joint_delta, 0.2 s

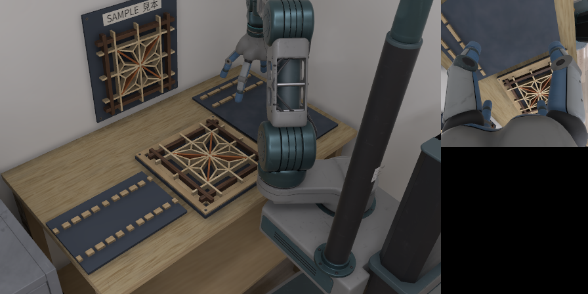R joints -57 87 20 90 -1 70 -146, 501 -67 979, 0 0 -100, -44 90 0, 160, tips 0 -93 158, 93 0 158, 0 93 157, -93 0 157. Torso joints 560. Base. Camera -408 785 1759, 59 -49 -64, -60 -80 5

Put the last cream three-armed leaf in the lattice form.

done
